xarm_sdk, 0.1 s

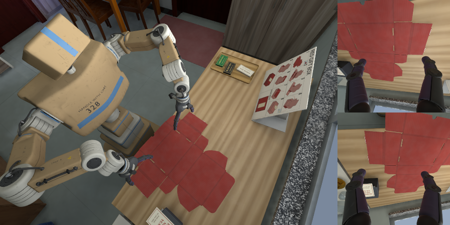R 464 -182 183, 19 14 -97, 11 98 17, 126, tips 0 -74 146, 0 74 147. L 511 145 181, 15 -20 -97, 16 97 -17, 126, tips 0 75 146, 0 -74 147. Base. Camera 693 -165 962, -31 34 -89, 85 52 -10
right.set_servo_cartesian([463.9, -182.1, 182.9, 170.2, 10.0, 171.9])
right.set_gripper_position(850)
right.move_thumb(0.0, -74.4, 146.1)
right.move_index(0.0, 73.6, 146.7)
left.set_servo_cartesian([511.3, 144.7, 181.2, -169.9, 10.0, 172.2])
left.set_gripper_position(850)
left.move_thumb(0.0, 74.6, 146.0)
left.move_index(0.0, -74.0, 146.6)
base.move(0.0, 0.0, 0.0)

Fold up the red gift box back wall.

right.set_servo_cartesian([463.9, -183.4, 182.8, 170.2, 10.0, 171.9])
left.set_servo_cartesian([511.2, 143.9, 181.3, -169.9, 10.1, 172.2])
base.move(-1.6, 28.9, -1.5)
